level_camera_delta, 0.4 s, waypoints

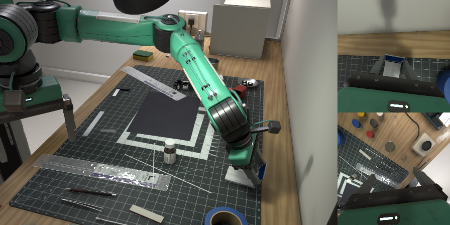R -236 351 436, 0 100 0, -87 0 -49, 110. L 250 569 604, 51 86 4, -36 26 -90, 55. Camera 1388, 1 54 84, 100 -1 0

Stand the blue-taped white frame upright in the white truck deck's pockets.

R500500500500500500500 L502505500500500500492
